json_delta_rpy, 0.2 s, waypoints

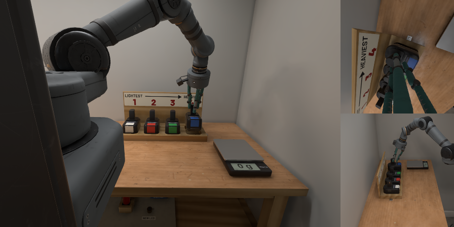R 640 -316 156, 37 -1 -93, -47 -87 -18, 32. Base. Camera -136 -176 363, 95 -2 -30, -2 -100 2

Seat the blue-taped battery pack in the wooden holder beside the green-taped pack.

{"arm": {"position": {"x": -1.0, "y": 0.3, "z": -0.2}, "rotation": {"roll": 0.1, "pitch": -0.4, "yaw": 0.2}, "grip": 0.00}, "base": {"forward": 0.0, "left": 0.1, "turn_left": 0.0}}
